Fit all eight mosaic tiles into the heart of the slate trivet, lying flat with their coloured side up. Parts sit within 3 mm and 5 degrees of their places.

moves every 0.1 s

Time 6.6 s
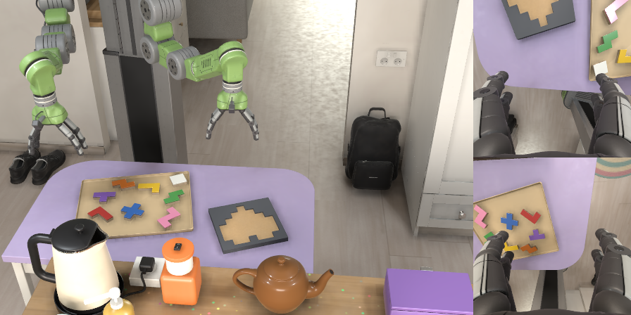C534 R363736622503600496401503512126t518426647i518574647m482574647r482426647e350693699 L490747653497600493400498505126t518574647i518426647m482426647r482574647e451716716

R499499502 L499499501
B500502501
B501507502
B502513505
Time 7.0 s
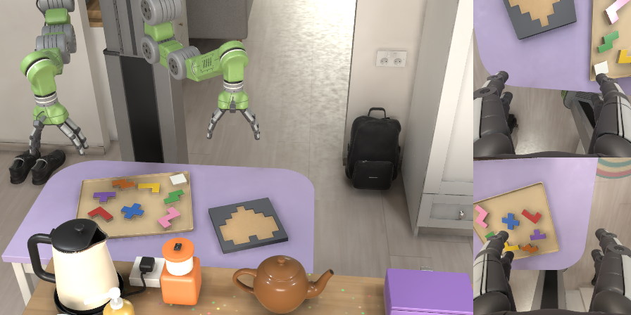C534 R365736622503600496401504512126t518426647i518574647m482574647r482426647e351693698 L492747653498600493400498505126t518574647i518426647m482426647r482574647e452716716

B503521508
B504528510
B505534512
B506539514
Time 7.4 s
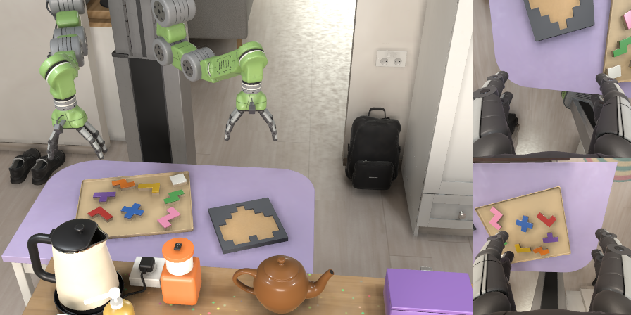C534 R382736615503600496400503509126t518426647i518574647m482574647r482426647e363693692 L507747651498600493400498502126t518574647i518426647m482426647r482574647e464716712

B506544516
L500499502 B507548518
B507552520
B507556521
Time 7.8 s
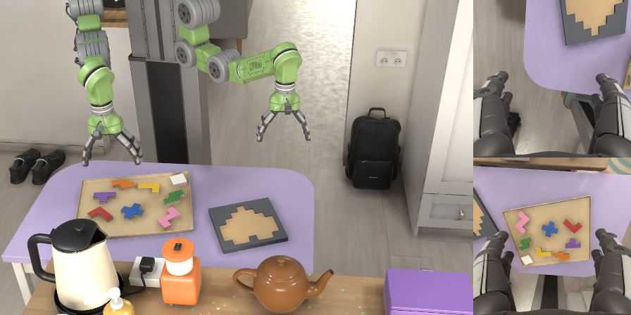C534 R410736606503600497400504503126t518426647i518574647m482574647r482426647e386693682 L533747649498600493400498496126t518574647i518426647m482426647r482574647e486716708

B507559521
B508560521
B508560522
B508560522
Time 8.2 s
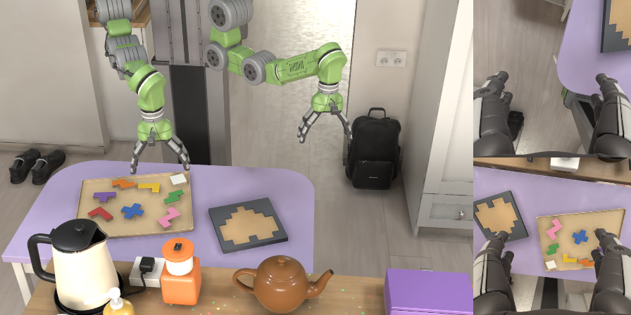C534 R445736597503600497400503497126t518426647i518574647m482574647r482426647e416693671 L566748647498600493401497490126t518574647i518426647m482426647r482574647e513716703

B508559522
B508557521
B508555520
B507552519
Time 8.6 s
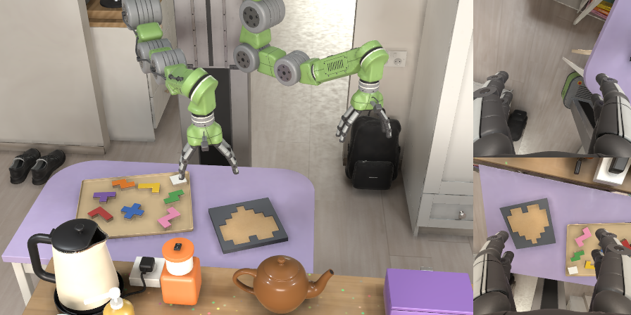C534 R478736590504600497400503491126t518426647i518574647m482574647r482426647e445693663 L595747648499600492401497484126t518574647i518426647m482426647r482574647e540716701

B507548518
B506544516
B505538514
B504532512
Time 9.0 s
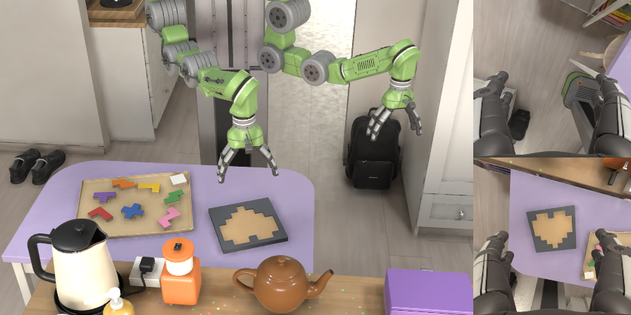C534 R503736586503600497401503486126t518426647i518574647m482574647r482426647e467693657 L617748650499600492402497479126t518574647i518426647m482426647r482574647e561716700

B504526510
B503520507
B502513504
hold
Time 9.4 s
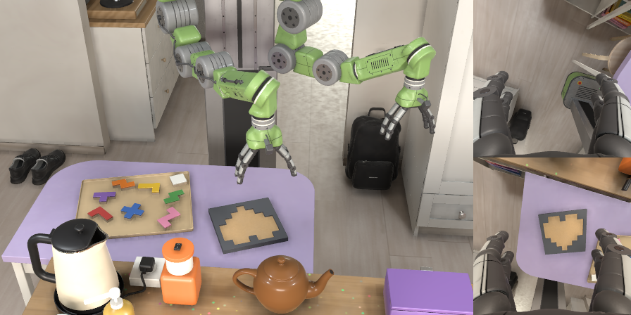C534 R513736585504600497401503484126t518426647i518574647m482574647r482426647e478693655 L627748651499600492403497477126t518574647i518426647m482426647r482574647e571716700

hold
hold
R498499502
hold
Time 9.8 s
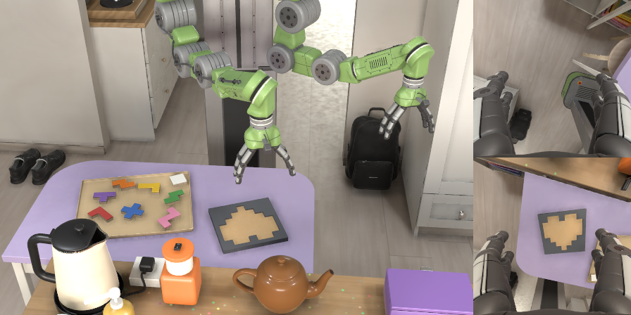C534 R512736585504600497401504485126t518426647i518574647m482574647r482426647e478693655 L625747651500600492403498478126t518574647i518426647m482426647r482574647e571716700

hold
hold
Re501506497 Le500499499
hold
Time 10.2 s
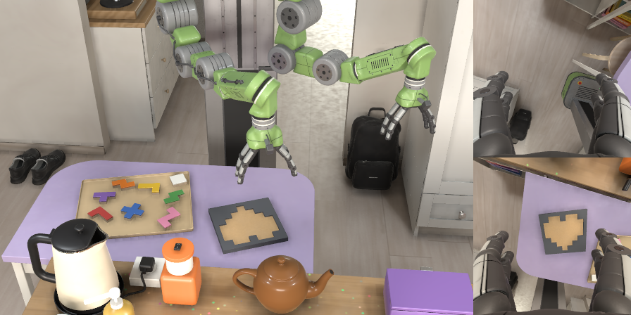C534 R513736585504600497401503484126t518426647i518574647m482574647r482426647e479694655 L626748651499600492403497478126t518574647i518426647m482426647r482574647e571715700

hold
hold
hold
hold
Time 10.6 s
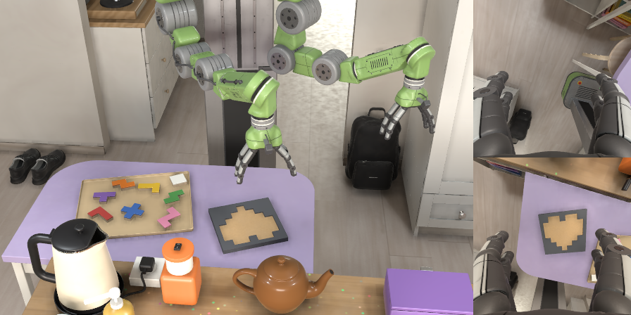C534 R513736585504600497401503484126t518426647i518574647m482574647r482426647e479694655 L626747651499600492403498478126t518574647i518426647m482426647r482574647e571715700

R497500502t500504500i500496500m500496500r500504500
R494502504500501500500t500509500i500491500m500491500r500509500
R488508508500504501500t500512500i500489500m500489500r500511500
R481514512500507502500t500510500i500489500m500489500r500511500
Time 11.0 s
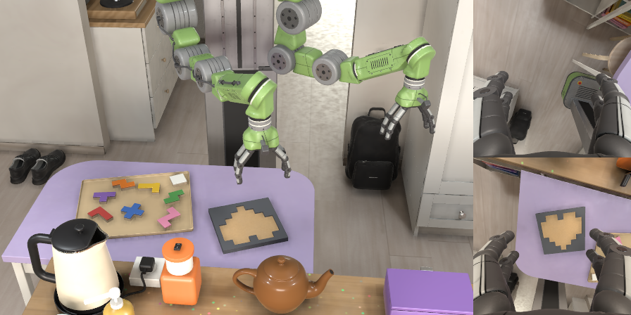C534 R510739587503600497401502488110t518437647i518563647m482563647r482437647e477697656 L626747651499600492403498477126t518574647i518426647m482426647r482574647e571715700

R470522518499510503500t500507500i500489500m500489500r500511500
R460529523499513503500t500505500i500489500m500489500r500511500
R452535529499517504500t500505500i500489500m500489500r500511500
R446538532499519505500t500506500i500489500m500489500r500511500
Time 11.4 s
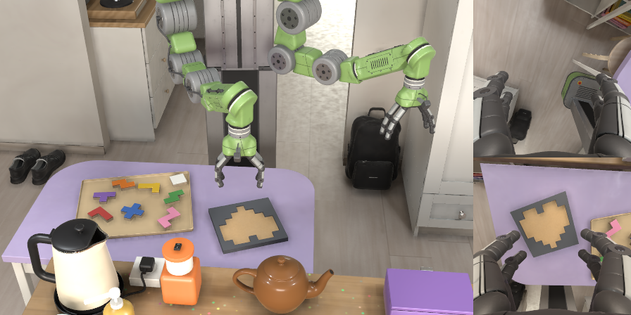C534 R492751597497600495400498509089t518445647i518550647m482550647r482450647e469711667 L626747651499600492403497477126t518574647i518426647m482426647r482574647e571715700

R443540533499520505500t500507500i500489500m500489500r500511500
R443541533498520505500t500508500i500489500m500489500r500511500
R443541534498520506500t500509500i500490500m500490500r500510500
R442540534497520506500t500509500i500495500m500495500r500505500
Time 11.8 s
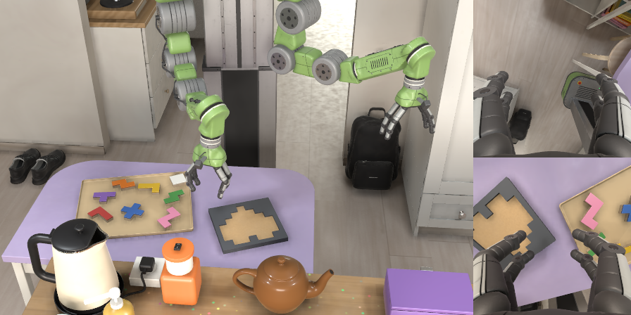C534 R468768611489599493408492538066t518455647i518537647m482537647r482463647e458728684 L626747651499600492403497477126t518574647i518426647m482426647r482574647e571715700

R442535534497520505500t500509500i500497500m500497500r500503500
R442530534496520505500t500500499
R442523534496520505500t500505499i500488498m500488498r500512498
R442515534496520505500t500503500i500499500m500499500r500501500
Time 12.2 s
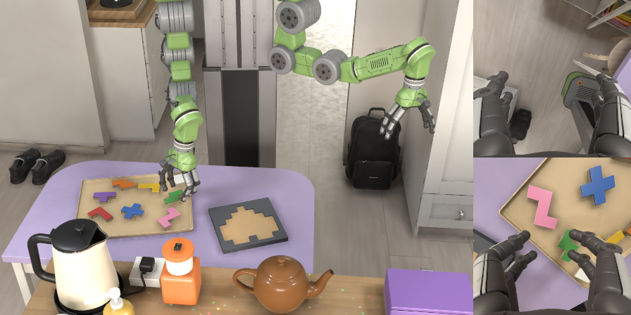C534 R444779625481598491423490563053t518461646i518531646m482531646r482469646e449740702 L626747651499600492403497477126t518574647i518426647m482426647r482574647e571715700

R442508533495520505500t500505500
R442504531494520505500
R442502530494520505500i500502500m500502500r500498500
R442501530494520505500
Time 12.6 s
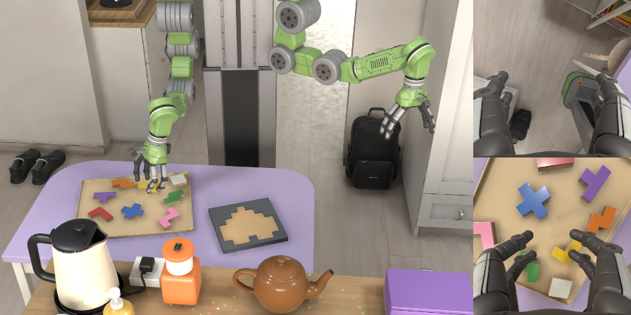C534 R420781638472596490445493583054t518465646i518534647m482534647r482465647e446744716 L626747651499600492403497477126t518574647i518426647m482426647r482574647e571715700

R444500527494518505500
R447501524494517504500
R456502521494514504500
R466504520495511503500
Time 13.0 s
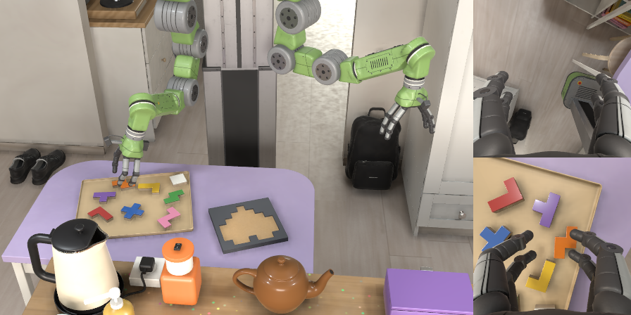C534 R400781648465593488465499594054t518465646i518535647m482535647r482465647e447747723 L626747651499600492403498477126t518574647i518426647m482426647r482574647e571715700

R479507517497507502500
R490509514499504502500
R497508510
R499505506
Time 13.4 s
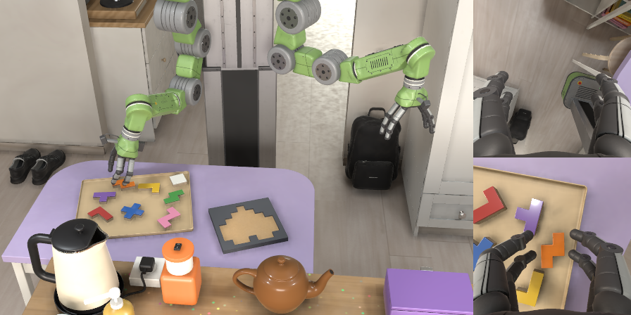C534 R396785653463592489470500595054t518465646i518535647m482535647r482465647e449748728 L626747651499600492403498477126t518574647i518426647m482426647r482574647e571715700

R500502502
hold
hold
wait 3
R498499502
